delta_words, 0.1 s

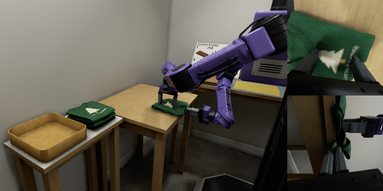R 279 431 952, -81 3 58, -12 -99 -12, 8. L 154 406 974, 0 100 0, -86 0 50, 80. Base. Camera 1149, 1 34 94, 100 -4 0

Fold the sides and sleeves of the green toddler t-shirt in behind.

R left 1 down 2 away 2 tipright 1 close 1 L left 1 down 2 tipaway 0 open 1 B500500500
